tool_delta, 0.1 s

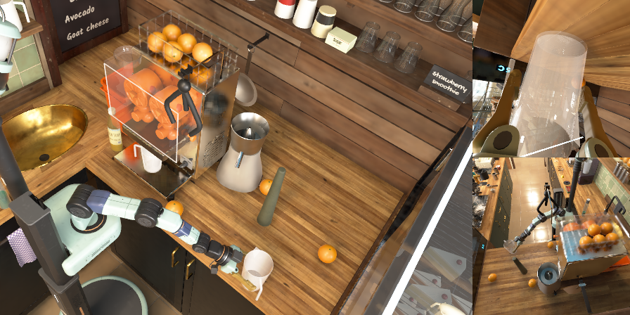R 239 1295 591, 86 47 -19, 22 0 98, 98. Camera 2264, 10 76 65, 99 -13 0

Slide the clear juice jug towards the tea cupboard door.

R500500500500500500502
